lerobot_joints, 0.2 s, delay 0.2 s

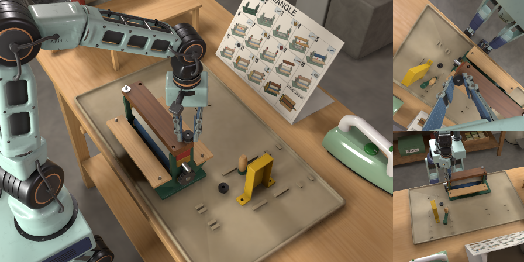R joints -22 5 -29 114 3 61 117, 412 -39 222, 0 0 -100, -82 57 0, 26. Torso joints 368. Base. Camera -9 -695 1112, 37 55 -75, 83 -56 0
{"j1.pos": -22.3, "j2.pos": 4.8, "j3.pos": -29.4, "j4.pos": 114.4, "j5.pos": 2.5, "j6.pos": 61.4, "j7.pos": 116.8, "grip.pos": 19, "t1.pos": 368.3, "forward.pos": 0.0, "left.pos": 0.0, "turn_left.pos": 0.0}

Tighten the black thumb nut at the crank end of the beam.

{"j1.pos": -22.3, "j2.pos": 4.9, "j3.pos": -29.4, "j4.pos": 114.3, "j5.pos": 2.5, "j6.pos": 61.5, "j7.pos": 117.3, "grip.pos": 29, "t1.pos": 368.3, "forward.pos": -0.1, "left.pos": 0.1, "turn_left.pos": 0.0}
